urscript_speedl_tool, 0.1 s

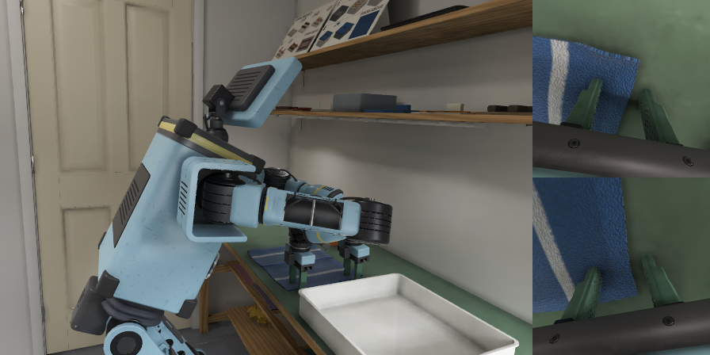R 118 527 1085, -2 100 4, 41 5 -91, 48. L 313 526 1167, 7 99 8, 42 4 -91, 44. Base. Camera 1341, 1 17 99, 100 -4 0

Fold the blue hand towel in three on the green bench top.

speedl(in_tool([-0.001, -0.071, 0.001, 0.00, 0.00, 0.00]), a=5) # right
rq_move(237) # right
speedl(in_tool([-0.001, -0.070, 0.003, -0.05, 0.03, -0.02]), a=5) # left
rq_move(246) # left
set_base([0.000, 0.000, 0.00])
